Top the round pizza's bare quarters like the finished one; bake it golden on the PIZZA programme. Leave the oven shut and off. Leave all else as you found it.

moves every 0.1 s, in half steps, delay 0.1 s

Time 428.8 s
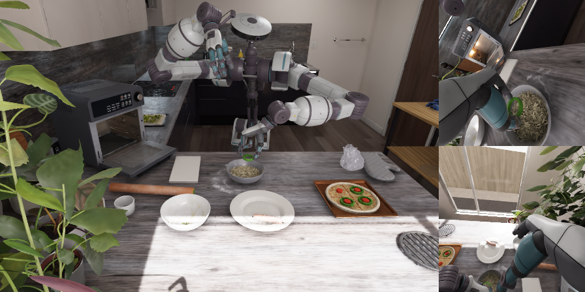C526 R506553536539592493470506405119t521486652i530630654m506630655e419570622 L541657542487594469592500461030t521477653i522407654m509445579e676605586

L619502452500466500500e580474566
L618498454500466500500e573472567
L619502455501466498500e569474566
L619498452500466500500e560470562
L619502452500466500500
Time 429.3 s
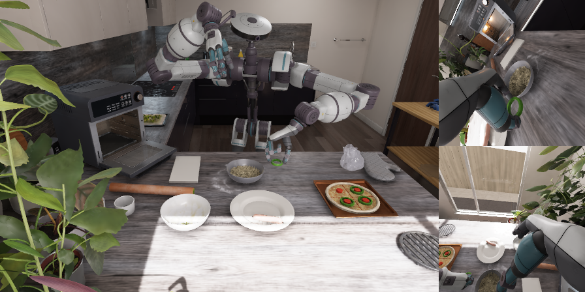C526 R506553536539592493470506405119t521486652i530630654m506630655e419570623 L574657529497594467600500492030t521477653i522407654m509445579e695597603

L619500452498466499500
L619498452498466499500
L618500454500466500500
L619500452500466500500
L617502452499466497500
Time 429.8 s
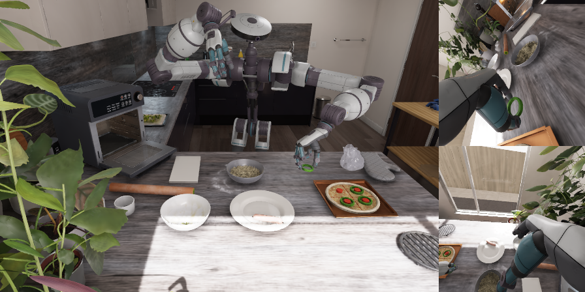C526 R506553536539592493470506405119t521486652i530630654m506630655e419570622 L603657518506594468598500520030t521477653i522407654m509445579e704592615

L616512453499466497500
L604532458500470500500
L590554464500476500500
L564564473498484499500t502493499
L539558482498490499500
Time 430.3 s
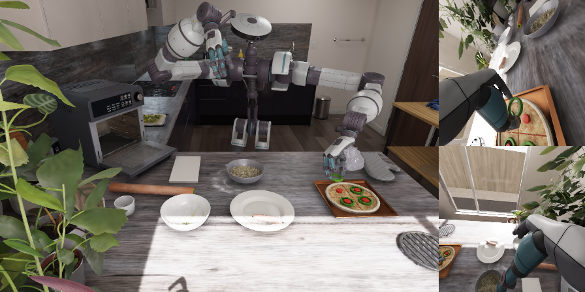C526 R506553536539592493470506405119t521486652i530630654m506630655e419570622 L632666506515595471589500546030t521477653i522407654m509445579e709590623

L515536492
L504512497
hold
hold
L503518499
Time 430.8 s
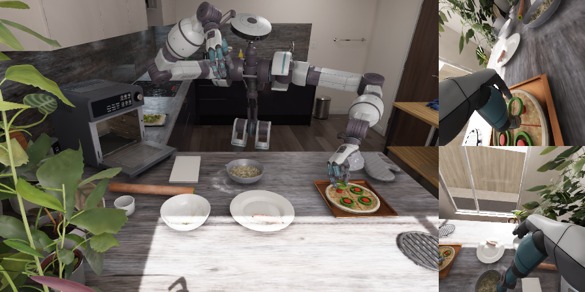C526 R506553536539592493470506405119t521486652i530630654m506630655e419570622 L634671505516594471588500548030t523477653i522407654m509445579e709591623

L504534497e497500494
L503540499
L501528498
L501520503
Lt499493499
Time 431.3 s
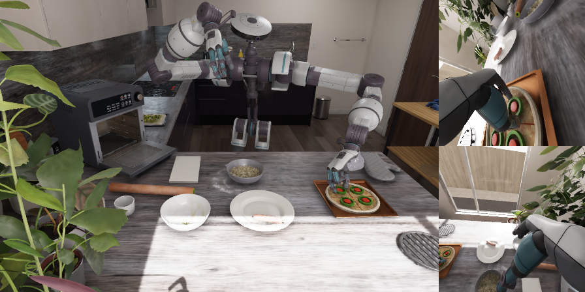C526 R506553536539592493470506405119t521486652i530630654m506630655e419570622 L635679505516594471588500548030t523477653i522407654m509445579e708592622

hold
hold
hold
Ri499500500m500492500
Ri496500500m500468494
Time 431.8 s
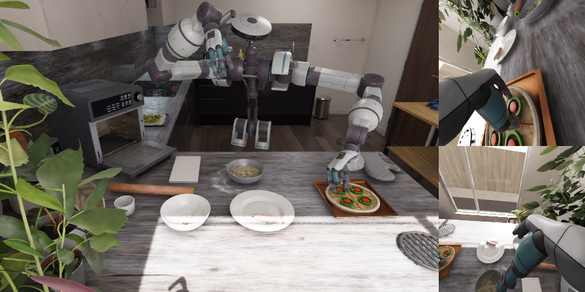C526 R506553536539592493470506405119t521486652i530630654m506628654e419570622 L635679505516594471588500548030t521476653i522407654m509445579e708592622

Ri493500499m501438471
Ri493500499m502437446
Rm502462452
Rm501487473
Rm501497491
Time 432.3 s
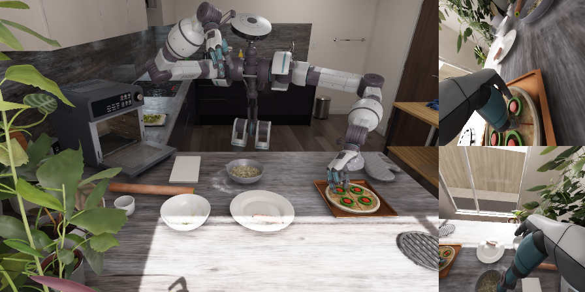C526 R506553536539592493470506405086t521486652i522629653m508556600e419570622 L635679505516594471588500548030t521476653i522407654m509445579e708592622

Rm501499493
hold
hold
hold
R505516496500504500500t500501500i500493502 Lt501494499i501506499
R510532494502510501500t500504501i500489502 L500498500t500498500i500502500
